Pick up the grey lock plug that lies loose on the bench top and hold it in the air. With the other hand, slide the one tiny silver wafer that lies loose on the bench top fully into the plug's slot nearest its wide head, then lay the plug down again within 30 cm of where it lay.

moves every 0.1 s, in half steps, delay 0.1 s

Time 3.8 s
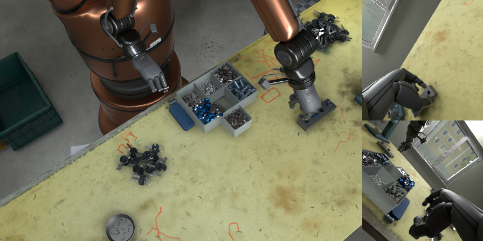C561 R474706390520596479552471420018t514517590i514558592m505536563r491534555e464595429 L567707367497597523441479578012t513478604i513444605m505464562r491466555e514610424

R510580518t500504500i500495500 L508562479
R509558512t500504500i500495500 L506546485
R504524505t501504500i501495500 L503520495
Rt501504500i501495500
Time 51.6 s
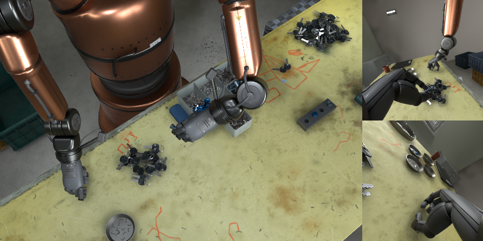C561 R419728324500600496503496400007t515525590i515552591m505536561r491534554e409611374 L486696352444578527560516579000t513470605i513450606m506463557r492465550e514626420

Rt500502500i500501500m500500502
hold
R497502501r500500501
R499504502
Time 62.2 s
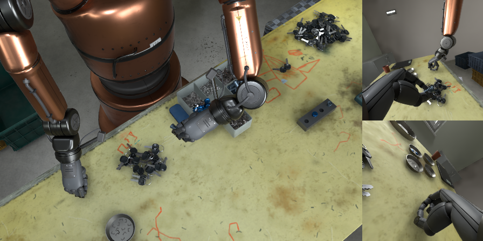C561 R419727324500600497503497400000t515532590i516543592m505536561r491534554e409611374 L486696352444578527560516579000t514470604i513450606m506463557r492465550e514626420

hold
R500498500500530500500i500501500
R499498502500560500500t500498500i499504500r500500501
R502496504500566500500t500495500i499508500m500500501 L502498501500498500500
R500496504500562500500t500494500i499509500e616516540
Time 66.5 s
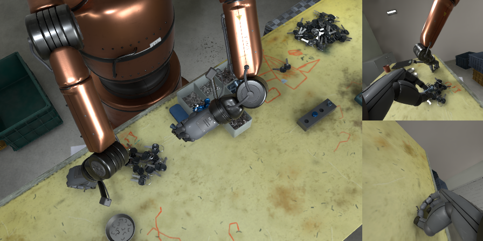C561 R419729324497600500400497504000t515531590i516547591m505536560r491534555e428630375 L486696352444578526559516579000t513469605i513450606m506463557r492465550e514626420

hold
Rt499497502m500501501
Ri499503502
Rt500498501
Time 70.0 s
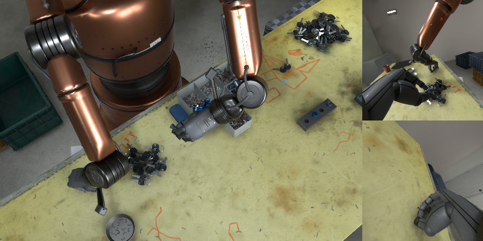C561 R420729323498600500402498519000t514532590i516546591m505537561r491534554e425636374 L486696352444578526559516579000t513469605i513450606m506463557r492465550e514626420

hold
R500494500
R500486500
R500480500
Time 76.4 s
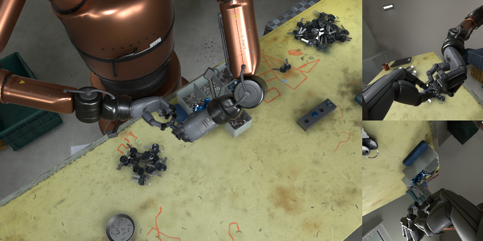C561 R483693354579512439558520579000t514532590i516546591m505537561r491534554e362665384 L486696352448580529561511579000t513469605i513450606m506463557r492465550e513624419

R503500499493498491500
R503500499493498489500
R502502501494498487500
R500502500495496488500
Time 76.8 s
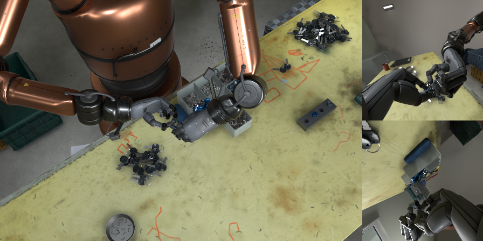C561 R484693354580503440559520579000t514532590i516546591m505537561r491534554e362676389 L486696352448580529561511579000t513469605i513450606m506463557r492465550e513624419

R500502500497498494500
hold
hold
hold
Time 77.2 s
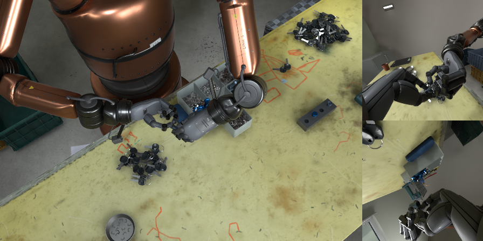C561 R484693353580498441559519579000t514532590i516546591m505537561r491534554e363680391 L486696352448580529561511579000t513469605i513450606m506463557r492465550e513624419

hold
R502500501
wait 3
R500500500
R500502500
hold
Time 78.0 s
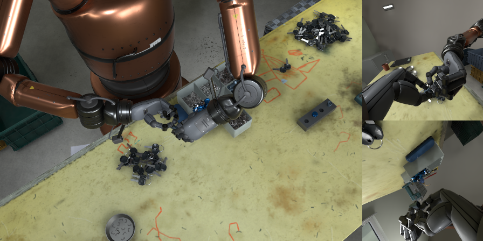C561 R484693353580498441559519579000t514532590i516546591m505537561r491534554e363680391 L486696352448580529561511579000t513469605i513450606m506463557r492465550e513624419

R497502501
hold
hold
hold
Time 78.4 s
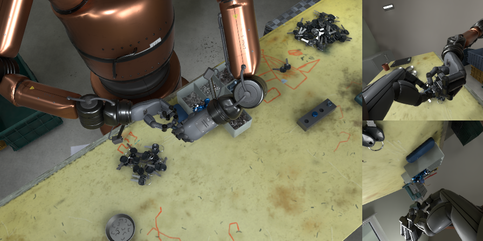C561 R484694353580498441559519579000t514532590i516546591m505537561r491534554e363680392 L486696352448580529561511579000t513469605i513450606m506463557r492465550e513624419

R500498500502500504500
R500498500506500506500
R500498500507500509500
R500498500507502509500
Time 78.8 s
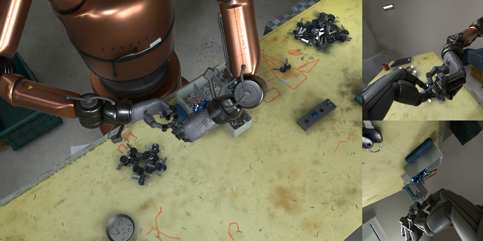C561 R484694353580502441558518579000t514532590i516546591m505537561r491534554e363678390 L486696352448580529561511579000t513469605i513450606m506463557r492465550e513624419

R501498503507502509500
R499498502508500510500
R500498500508500510500
R502500501507500509500
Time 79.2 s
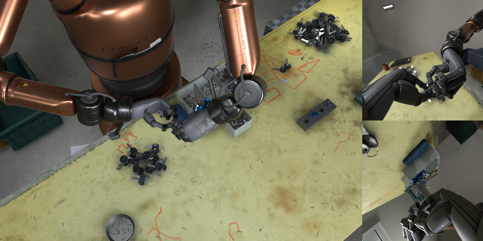C561 R484694353579511440557518580000t514532590i516545591m505537560r491534554e362670385 L486696352448580529561511579000t513469605i513450606m506463557r492465550e513624419

hold
R499500502501500503500
hold
hold
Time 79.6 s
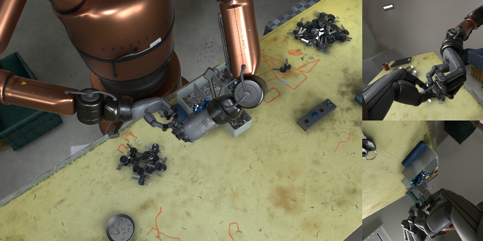C561 R484694354579515440557518580000t514532590i516545591m505537560r491534554e363665383 L486696352448580529561511579000t513469605i513450606m506463557r492465550e513624419

hold
Rt500499500i500501500
Rt500497500i499504500m500500501r500500501
Rt500495500i499506500m500500502
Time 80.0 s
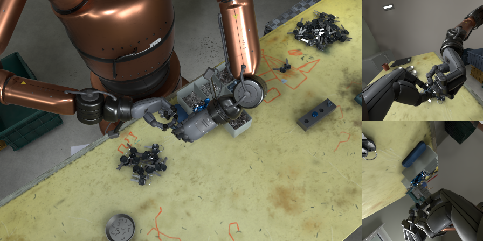C561 R484694354579515440557518580000t514532590i516546591m505537561r491534554e363664383 L486696352448580529561511579000t513469605i513450606m506463557r492465550e513624419

hold
Rr500500501
hold
hold
R476490521i500501500 L498520499504498498500
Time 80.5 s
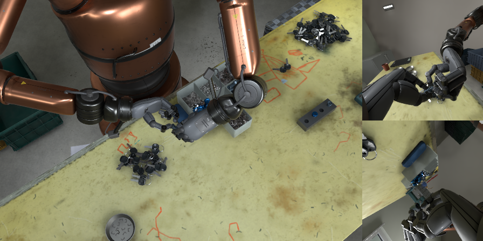C561 R484694354579515440557518580004t514527590i515551591m505537562r491534555e363664383 L486696352448580529561511579000t513469605i513450606m506463557r492465550e513624419

R450482538501502498500 L496542495506498494500e495534492
R434480533504506498500 L493552496506498494500
R432480521508508498500 L496552495506496494500
R432478509511510497500 L496550495506496494500
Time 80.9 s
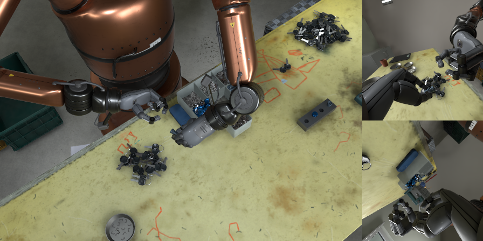C561 R473691360577516438560516579005t514527590i515552591m505537562r491534556e350660389 L486705351450581531559506580000t513469605i513450606m506463557r492465550e511632418

R429476502513514498500 L496548495505498496500
R427476499514514499500 L496550495504498498500
R429478498514514496500 L498550499502498497500
R430478496514514496500 L500550500
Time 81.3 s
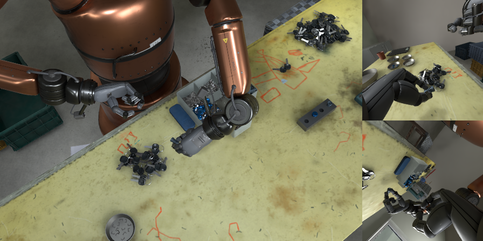C561 R459687360572521434566508574005t514527590i515552591m505537562r491534556e340656397 L485714350451581533558502581000t513469605i513450606m506463557r492465550e508640416

R434480498513514498500 L500548500
R459488499508508498500 L500530500
hold
hold
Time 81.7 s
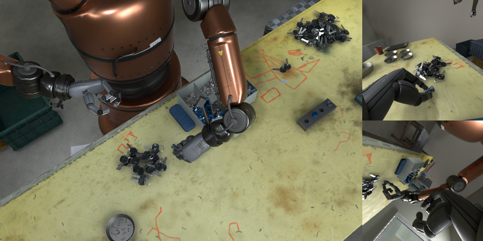C561 R446683360566526429573501568005t514527590i515552591m505537562r491534556e331654408 L485724350452581533558501582000t513469605i513450606m506463557r492465550e505651417

hold
L500504500
L500508500
L500510500
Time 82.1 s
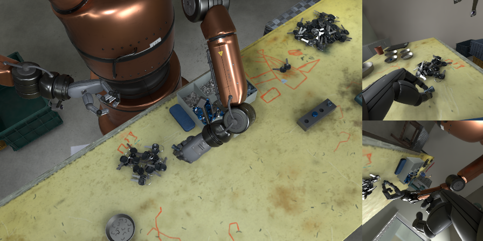C561 R446683359566526429573500568005t514527590i515552591m505537562r491534556e331654408 L485724350452581533558501582000t513469605i513450606m506463557r492465550e505652417

L500510500
hold
Lt499495498
Lt499494497i501506498
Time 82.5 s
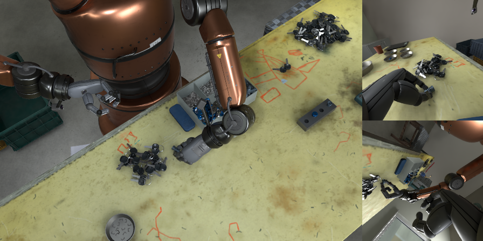C561 R446683359566525429573500568005t514527590i515552591m505537562r491534556e331655408 L485726350452581533558501582000t514470605i513450606m506463557r492465550e504654417

L499502502t499493497i501507498m500499499r500500499
Lt500492497i502508497m500499498r500499499
Lt500491497i501509497m500500498r500499498
Lt500493498i501507498
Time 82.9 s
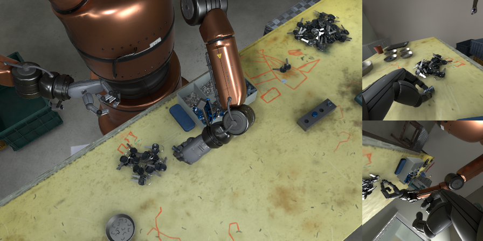C561 R446683359566525429573500568005t514527590i515552591m505537562r491534556e331655408 L485726350452581533558501582000t513469604i513450606m506463556r492465549e504654417

Lt500498499i500502499m500500501r500501500
Lt500501500i500499500r500501501
Lt500503500i500497500
Lt500505500i500495500
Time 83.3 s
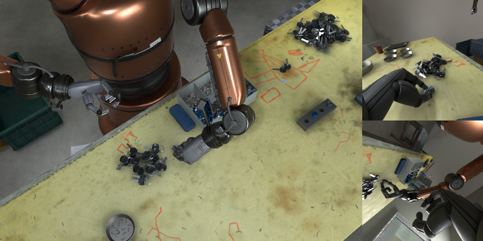C561 R446683359566525429573500568005t514527590i515552591m505537562r491534556e331655408 L485726350452581533558501582002t513470604i513449605m506463556r492465549e504654417

Lt499512500i499488500m500500502r500501503
Lt499514501i499488500r500501505
Lt499514501i499489500
Lt499510500m500501504r500500503
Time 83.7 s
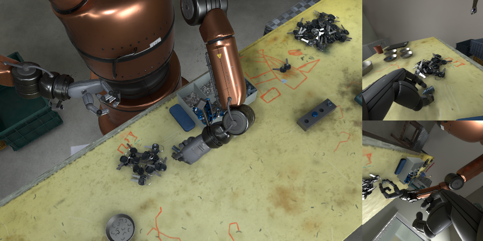C561 R446683359566525429573500568005t514527590i515552591m505537562r491534556e331655408 L485726350452581533558501582015t513479604i513441605m506463557r492466552e504654417

Lr500500502
Lt499501500i499500500m500500504
Lt499493500i500503500m500500501
Lt500487499i501508499m500500498r500500498
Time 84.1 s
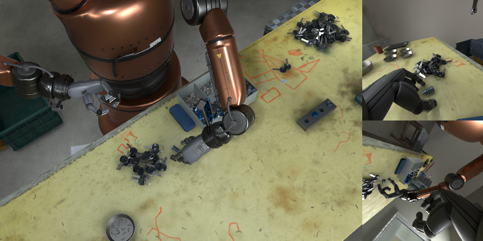C561 R446683359566525429573500568005t514527590i515552591m505537562r491534556e331655408 L485726350452581533558501582025t513487604i512436605m506464561r492466555e504654417

Lt500486498i501510499
Lt500490498i501508499m500500497r500500497
L500494500t499496499i500505499m500500497
L500466500t499501501i500501500r500500498
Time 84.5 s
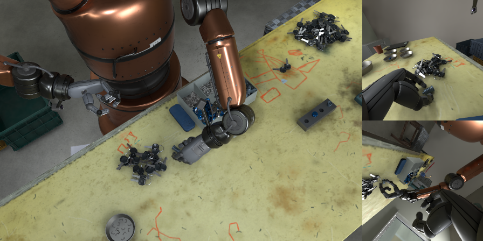C561 R446683359566525429573500568005t514527590i515552591m505537562r491534556e331655408 L485726350452581533558501582007t514474603i513445604m506464559r492466553e504654417

L502434501t499509502i499493501m500500502r500500503
L504420505
L505432508
L503466506m499500503
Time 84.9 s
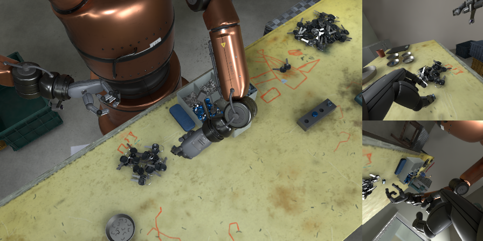C561 R446683359566525429573500568005t514527590i515552591m505537562r491534556e331655408 L485715350452581533558501582014t513479604i513441605m506464559r492466554e507639416

L501492503
Lm500500502
Lt500502500i500499500
L501484505t500514500i500487500
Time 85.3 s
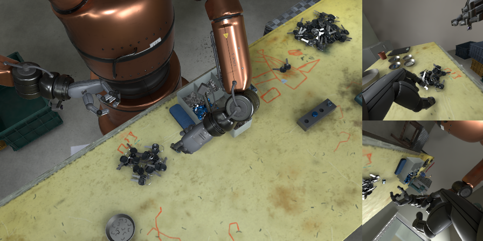C561 R446683359566525429573500568005t514527590i515552591m505537562r491534556e331655408 L486711351452581533558501582018t513482605i513439605m505464562r492466555e508634416

L506462510
L511448513i500490500
L510444515
L510444515
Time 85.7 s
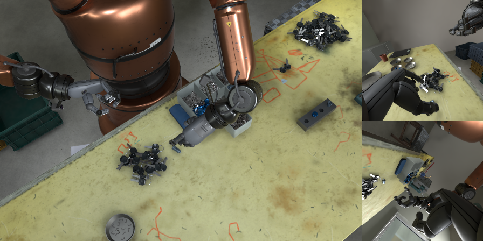C561 R446683359566525429573500568005t514527590i515552591m505537562r491534556e331655408 L487702353452581533558501582037t512494605i513426605m505464563r492466555e510627418

L510444515
L507458511
hold
hold
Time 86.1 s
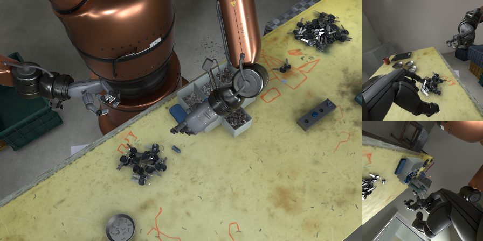C561 R446683359566525429573500568005t514527590i515552591m505537562r491534556e331655408 L489692356452581533558501582038t513495605i512426605m505464563r492466555e511616421

L500500500
hold
hold
hold
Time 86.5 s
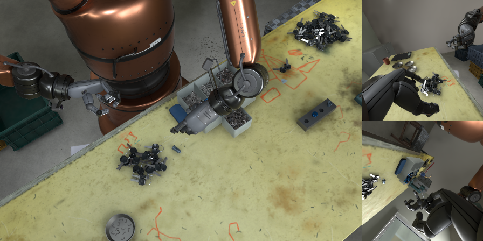C561 R446683359566525429573500568005t514527590i515552591m505537562r491534556e331655408 L489692356452581533558501582038t513495605i512426605m505464563r492466555e511615421

hold
hold
hold
hold
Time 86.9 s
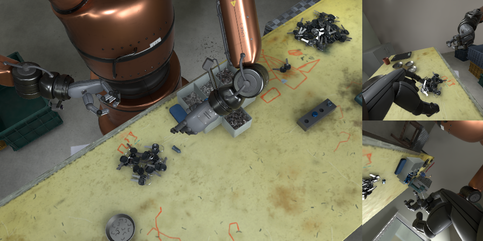C561 R446683359566525429573500568005t514527590i515552591m505537562r491534556e331655408 L489692356452581533558501582038t513495605i512426605m505464563r492466555e511615421

done
